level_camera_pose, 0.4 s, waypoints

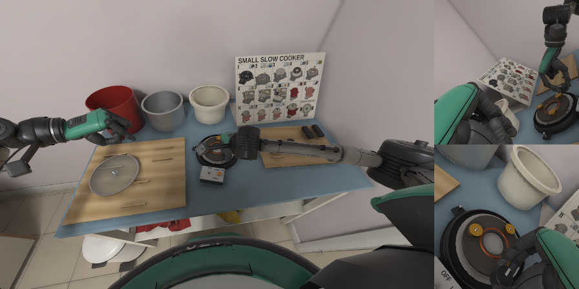R 38 441 299, 0 100 0, -15 0 99, 18, tips 15 30 124, 24 64 125, 6 63 125, -10 43 56, -22 42 51. L -251 326 281, 50 82 27, -73 57 -38, 0, tips 21 -44 80, 18 -48 124, 6 -43 74, -10 -40 66, -22 -39 60. Base. Head -9 48. Camera 515, 1 78 62, 100 -1 0
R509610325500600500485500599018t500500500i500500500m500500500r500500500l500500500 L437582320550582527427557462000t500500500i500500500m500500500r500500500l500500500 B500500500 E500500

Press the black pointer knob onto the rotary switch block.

R495609313500600500488500599003t503530487i497483494m500484493 Lm501500500
